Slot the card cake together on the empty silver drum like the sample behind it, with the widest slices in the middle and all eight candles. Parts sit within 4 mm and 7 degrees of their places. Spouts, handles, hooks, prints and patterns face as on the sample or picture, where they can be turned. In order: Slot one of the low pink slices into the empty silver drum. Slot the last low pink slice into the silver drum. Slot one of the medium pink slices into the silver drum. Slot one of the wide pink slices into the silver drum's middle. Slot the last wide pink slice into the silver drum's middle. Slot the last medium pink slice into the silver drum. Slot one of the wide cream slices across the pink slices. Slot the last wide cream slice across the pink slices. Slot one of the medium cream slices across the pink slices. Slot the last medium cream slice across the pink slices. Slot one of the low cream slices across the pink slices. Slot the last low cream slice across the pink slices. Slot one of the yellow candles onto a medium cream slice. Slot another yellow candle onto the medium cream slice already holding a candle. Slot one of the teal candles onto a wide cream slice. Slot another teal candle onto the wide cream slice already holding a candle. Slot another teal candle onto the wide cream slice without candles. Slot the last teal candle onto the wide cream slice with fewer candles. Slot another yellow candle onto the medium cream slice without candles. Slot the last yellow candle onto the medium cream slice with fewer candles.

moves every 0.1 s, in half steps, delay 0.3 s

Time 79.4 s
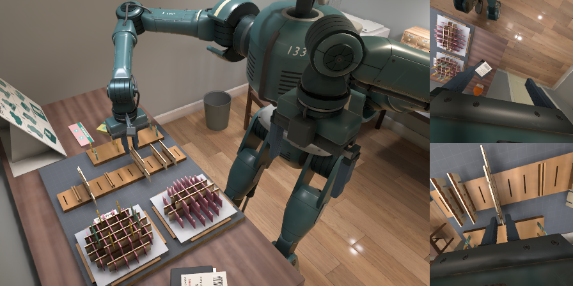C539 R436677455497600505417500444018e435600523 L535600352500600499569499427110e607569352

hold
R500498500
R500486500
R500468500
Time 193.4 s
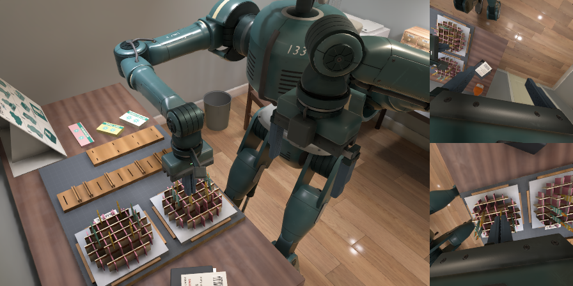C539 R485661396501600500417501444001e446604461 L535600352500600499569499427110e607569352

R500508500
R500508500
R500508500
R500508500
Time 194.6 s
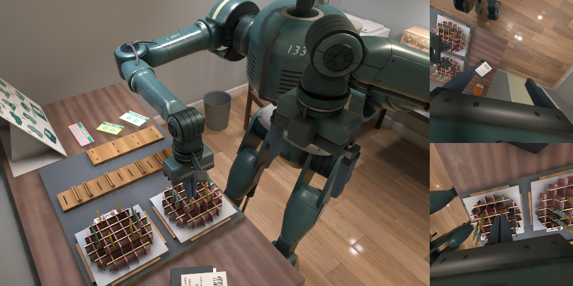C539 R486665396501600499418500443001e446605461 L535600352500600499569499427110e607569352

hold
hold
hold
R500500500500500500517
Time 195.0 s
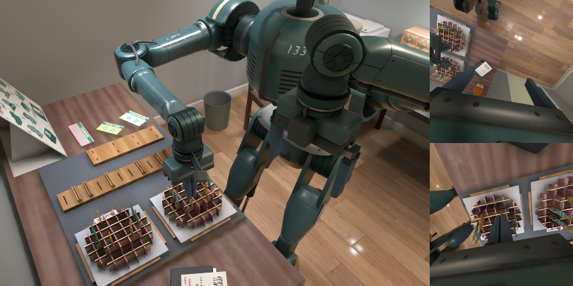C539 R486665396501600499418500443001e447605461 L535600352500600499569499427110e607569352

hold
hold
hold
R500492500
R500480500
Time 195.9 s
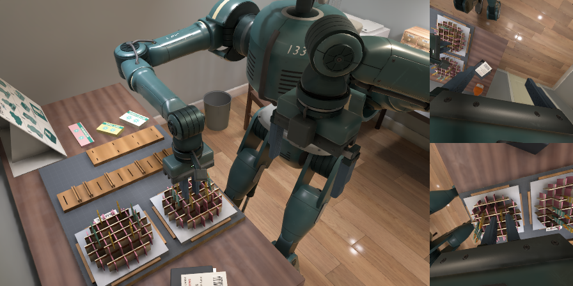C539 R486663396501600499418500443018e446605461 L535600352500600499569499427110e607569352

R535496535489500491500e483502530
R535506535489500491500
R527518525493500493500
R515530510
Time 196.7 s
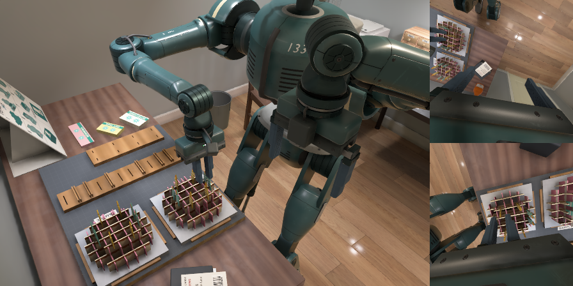C539 R494659405508599490418501443018e442605469 L535601352500600499569499427110e608568352

hold
hold
R500500500500500500497
hold
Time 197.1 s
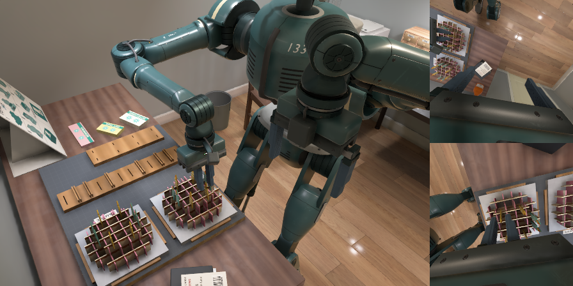C539 R495665405508599490418501443018e443608468 L535600352500600499569499427110e608568352

R500500500500500500497
hold
R500500500500500500497
hold
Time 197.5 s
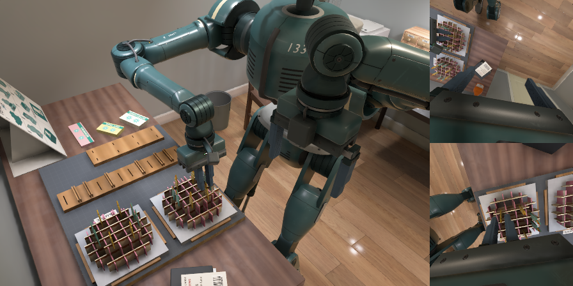C539 R495665405508599490418501443012e443608468 L535600352500600499569499427110e608568352

R500500500500500500497
hold
R500500500500500500497
hold
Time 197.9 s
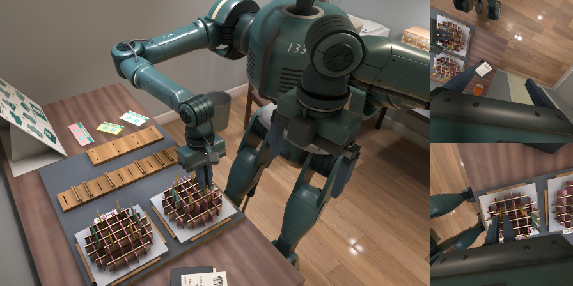C539 R495665405508599490418501443005e443608468 L535600352500600499569499427110e608568352

hold
R500500500500500500509
hold
hold
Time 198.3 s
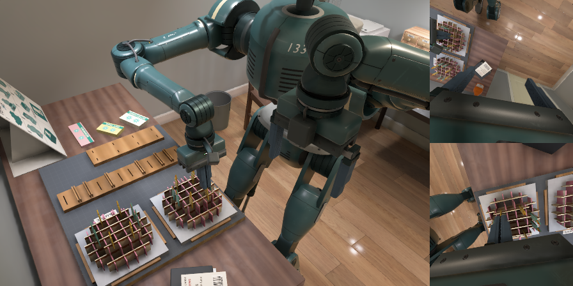C539 R495665405508599490418501443001e443608468 L535600352500600499569499427110e608568352

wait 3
R501500498502500501500
R501500498503500502500
R501500498504500505500
R501500498506500506500
R502498497507500504500
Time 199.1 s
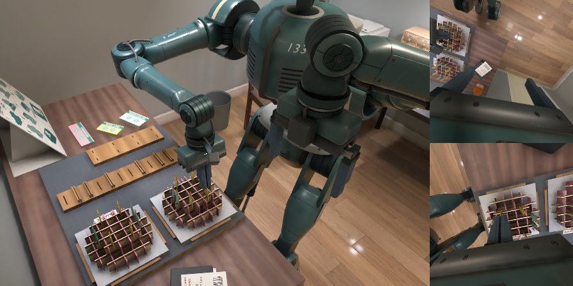C539 R495665404508599491418501443002e443607468 L535600352500600499569499427110e608568352

R501498498507500504500
R501500498507500504500
R501500498505500503500
R501500498503500502500
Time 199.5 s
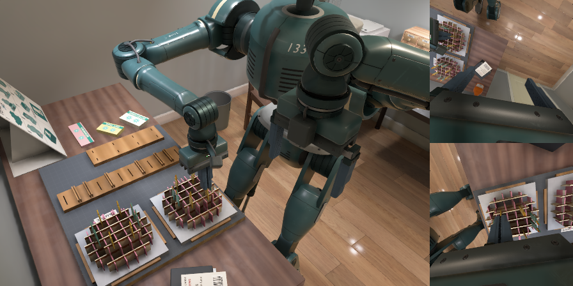C539 R495664404504600495418501443002e445606465 L535600352500600499569499427110e608568352

R501500498503500502500
hold
hold
hold
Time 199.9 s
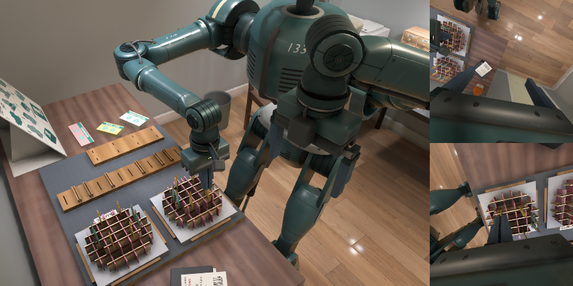C539 R495664404502600499418501443002e446606462 L535600352500600499569499427110e608568352

hold
R500502500
hold
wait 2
R500500500500500500516
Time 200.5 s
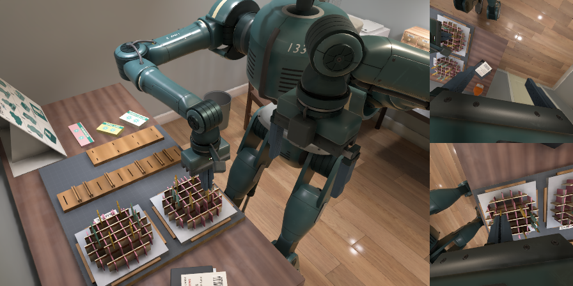C539 R495664403501600500418501443002e447605462 L535600352500600499569499427110e608568352

hold
hold
hold
hold
hold
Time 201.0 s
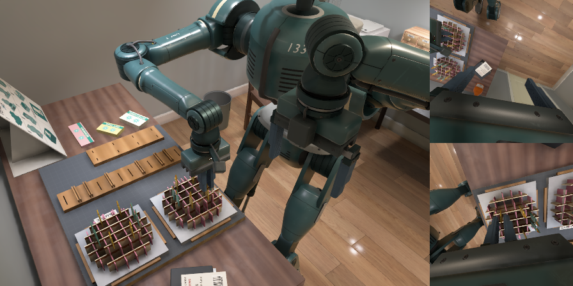C539 R495665404501600500418501443016e447605462 L535600352500600499569499427110e608568352

R500494500
R500482500
R499468502
R499460504498500499500
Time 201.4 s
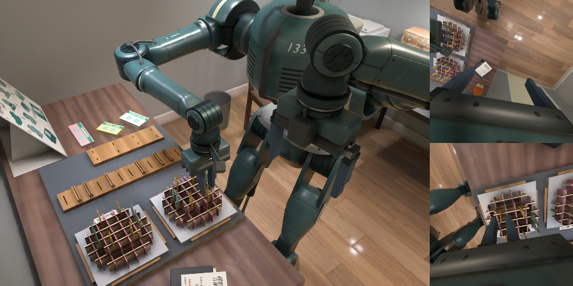C539 R495664404501600500418501443018e447605462 L535600352500600499569499427110e608568352

R502466516493500496500
R504480531490500493500
R504494538488500492500
R504508538489500491500
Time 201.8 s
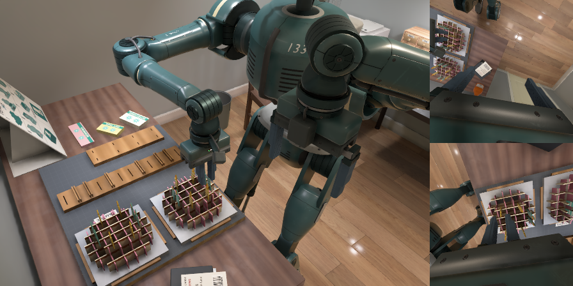C539 R495657404502600498418501443018e446603462 L535601352500600499569499427110e608568352

R504520527493500493500
R503530509
R503534499
R502530497500500500500
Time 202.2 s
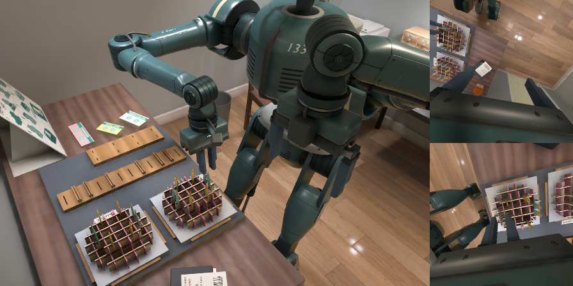C539 R496657412508599490418501443018e441604471 L535600352500600499569499427110e608568352

R501522498
hold
R500502500
hold
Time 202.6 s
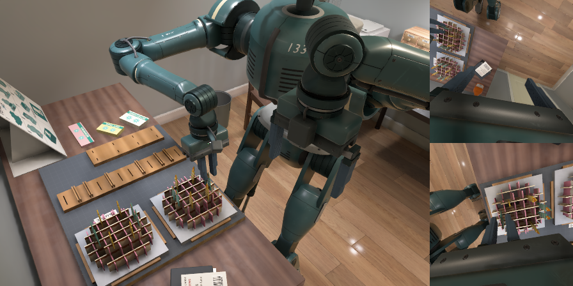C539 R497664412509599489418501443018e440607473 L535601352500600499569499427110e608568352

hold
R500500500500500500497
R500500500500500500496
hold
R500500500500500500497
hold
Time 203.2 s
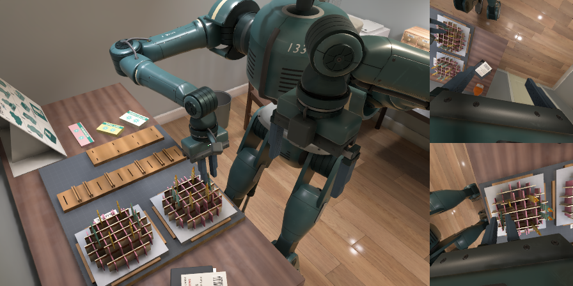C539 R497664412509599489418501443015e441608473 L535600352500600499569499427110e608568352

R500500500500500500497
hold
R500500500500500500497
hold
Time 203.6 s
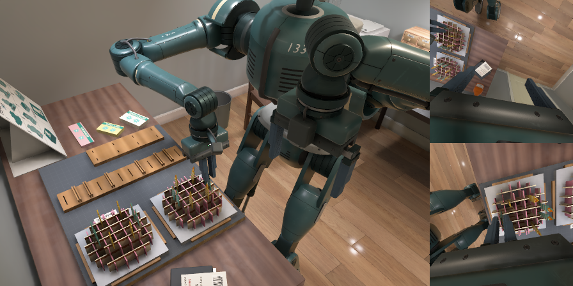C539 R497664412509599489418501443011e441608473 L535600352500600499569499427110e608568352

hold
hold
hold
hold
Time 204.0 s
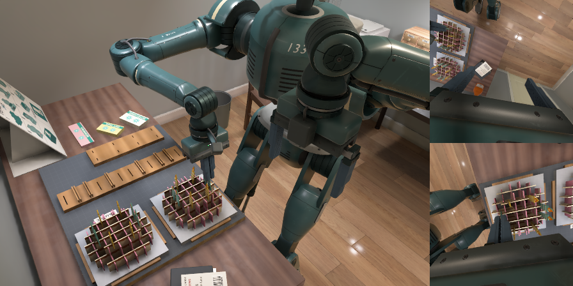C539 R497664412509599489418501443002e441608473 L535600352500600499569499427110e608568352

hold
hold
R501500498502500501500
R501500498503500502500
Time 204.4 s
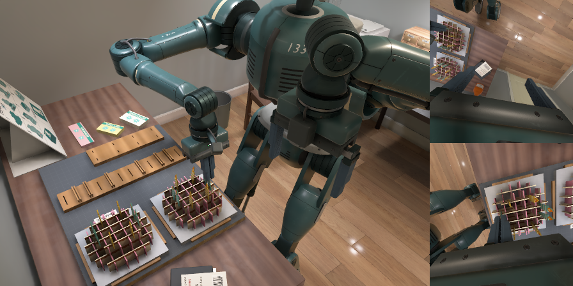C539 R497664412509599489418501443002e441608473 L535600352500600499569499427110e608568352

R501500498505500503500
R501500498507500504500
R502500497507500504500
R502500497507500504500
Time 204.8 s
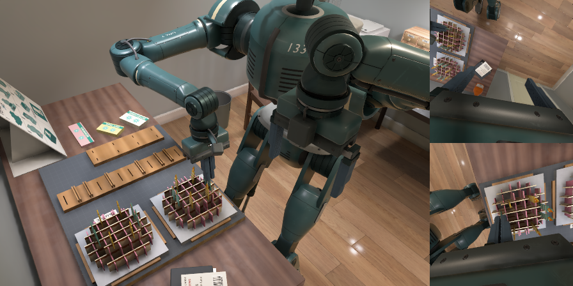C539 R497664412508599491418501443002e441608472 L535600352500600499569499427110e608568352

R501500498507500504500
R501500498507500504500
hold
R501502498502500501500
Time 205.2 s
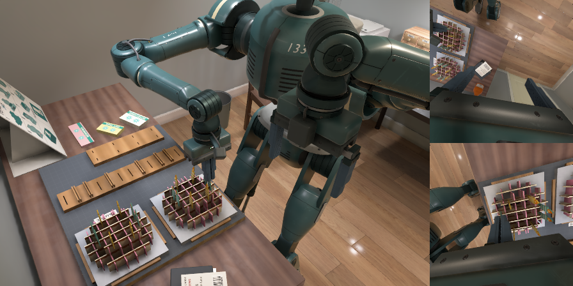C539 R497664412504600496418501443002e443607468 L535600352500600499569499427110e608568352

R500502500502500501500
R500500500
hold
hold
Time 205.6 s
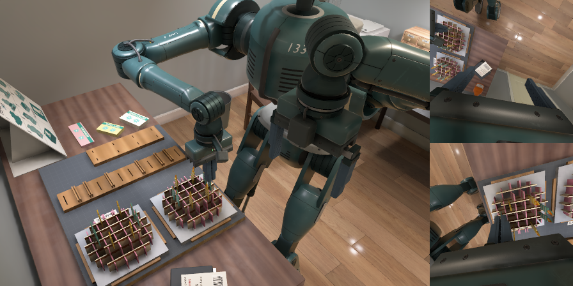C539 R498665411502600499418501443002e444606466 L535600352500600499569499427110e608568352

hold
hold
hold
hold
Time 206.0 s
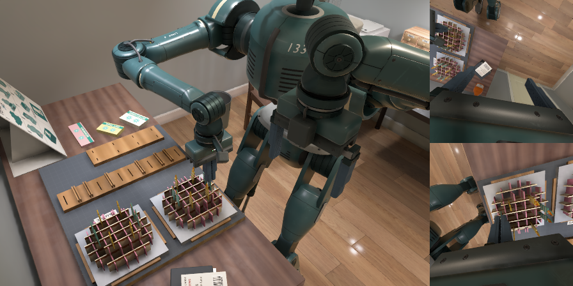C539 R498665411502600499418501443002e444606466 L535600352500600499569499427110e608568352

R502500501
hold
hold
hold
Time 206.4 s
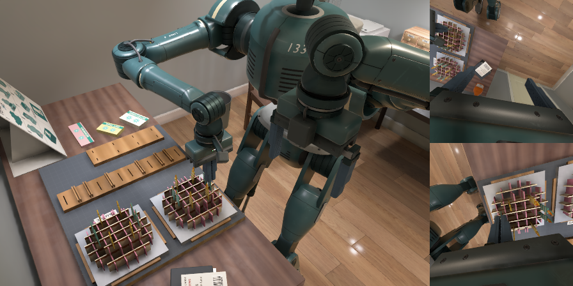C539 R498665411502600499418501443002e444606466 L535600352500600499569499427110e608568352

hold
hold
hold
hold
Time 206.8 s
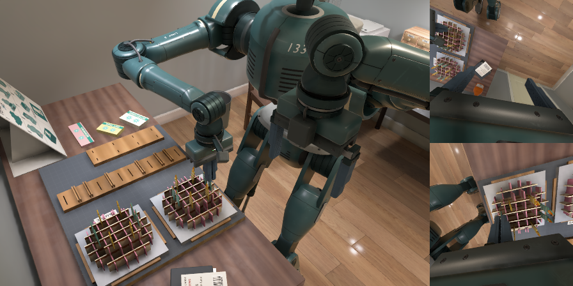C539 R498665411502600499418501443002e444606466 L535600352500600499569499427110e608568352

hold
R500500500500500500521
hold
hold
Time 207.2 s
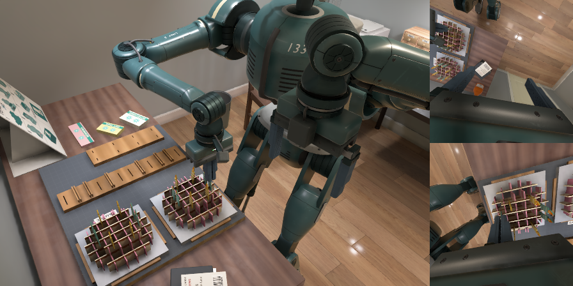C539 R498665411502600499418501443002e444606466 L535600352500600499569499427110e608568352

hold
hold
hold
R500494500
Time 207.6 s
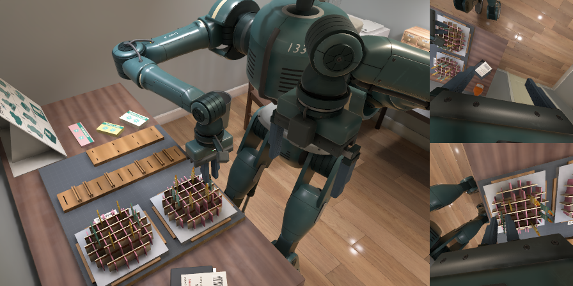C539 R498665411502600499418501443022e444606466 L535600352500600499569499427110e608568352

R500482500
R499472502
R496464502
R490466505
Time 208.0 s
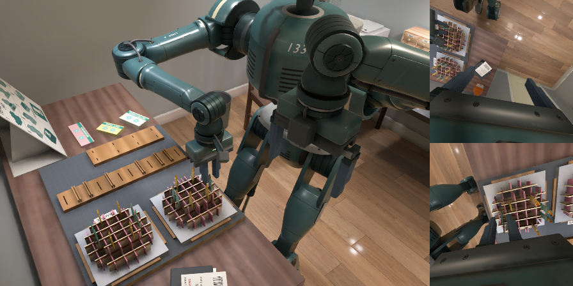C539 R498664411502600499418501443023e444606466 L535600352500600499569499427110e608568352

R478478512
R465488520502500501500
R454496527
R456504526502500501500
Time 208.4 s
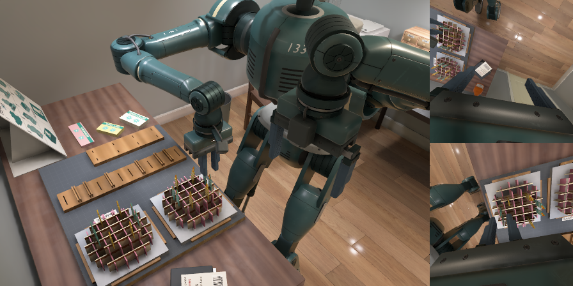C539 R497657412502600499418501443023e443603467 L535600352500600499569499427110e608568352

R465512520
R478522512
R492530505
R499532502
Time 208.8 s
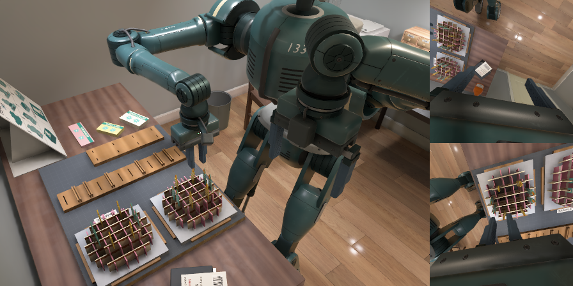C539 R488656417501600500418501443023e439602475 L535600352500600499569499427110e608568352

R500528500
R500520500
R501510498
hold
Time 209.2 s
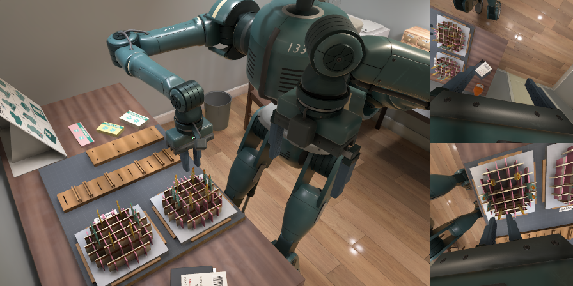C539 R485662418501600500418501443023e438605478 L535600352500600499569499427110e608568352

R500500500
hold
R500498500500500500497
R500498500500500500496
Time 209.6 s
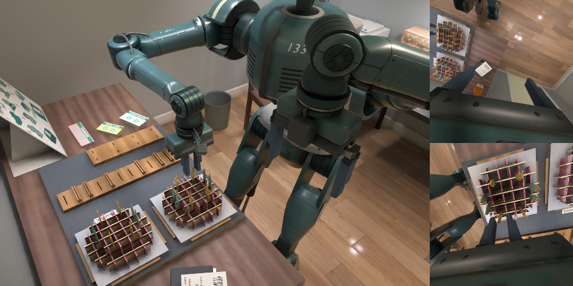C539 R485665418501600500418501443023e438606478 L535600352500600499569499427110e608568352

R500500500
R500500500500500500497
hold
R500500500500500500497
hold
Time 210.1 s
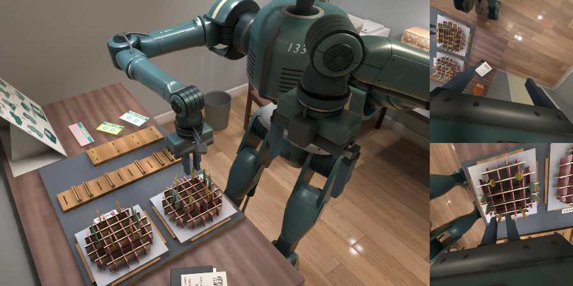C539 R485664418501600500418501443019e438606478 L535600352500600499569499427110e608568352

R500500500500500500497
hold
R500500500500500500497
hold
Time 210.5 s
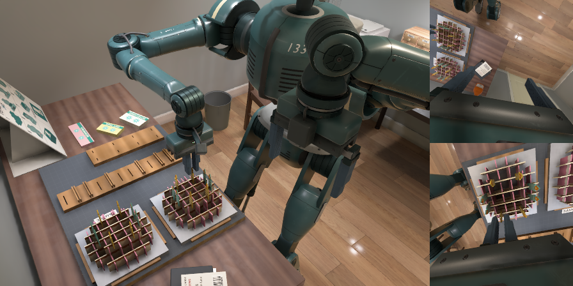C539 R485664418501600500418501443013e438606478 L535600352500600499569499427110e608568352

R500500500500500500497
hold
hold
hold
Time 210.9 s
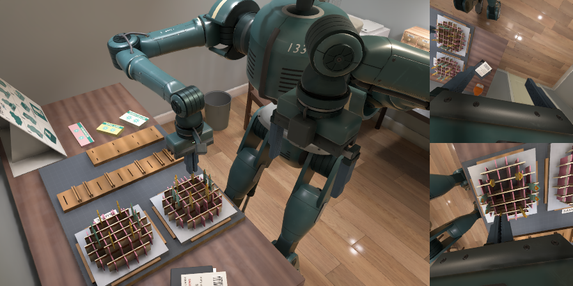C539 R485664418501600500418501443003e438606478 L535600352500600499569499427110e608568352

hold
R500500500500500500509
hold
R500500500500500500516
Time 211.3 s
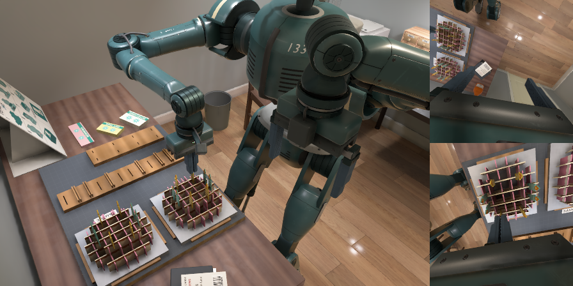C539 R485664418501600500418501443001e438606478 L535600352500600499569499427110e608568352

hold
hold
hold
R500496500
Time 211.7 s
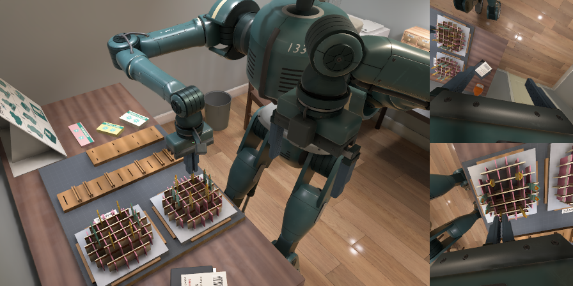C539 R485664418501600500418501443010e438606478 L535600352500600499569499427110e608568352

R500482500
R498470499
R496462495
R492464487502500501500
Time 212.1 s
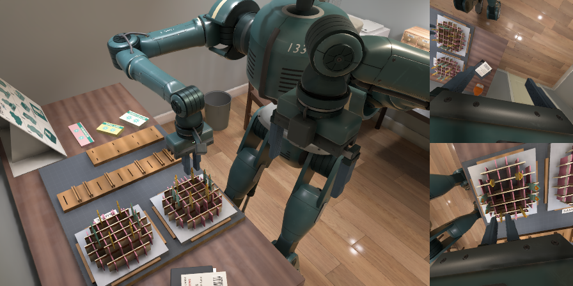C539 R485664418501600500418501443018e438606478 L535600352500600499569499427110e608568352

R483478472505500503500e508474474
R472492458510500507500e513478461
R466498449512500508500e520488451
R466500447509500508500e522492452
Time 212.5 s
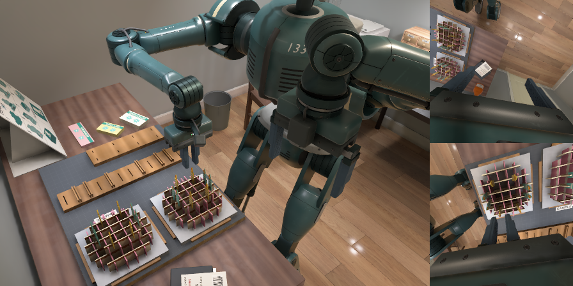C539 R484657417501600501418501443018e438602477 L535600352500600499569499427110e608568352

R470508454507500507500e521500461
R477516466505500503500
R485528483
R492534497
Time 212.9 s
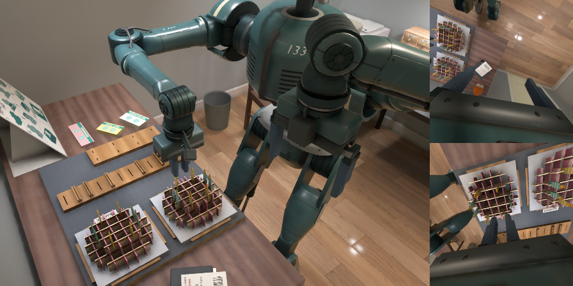C539 R478656407496600508418501443018e442599468 L535600352500600499569499427110e607569352

R496534502499500502500
R499526502
R500512500
R500504500
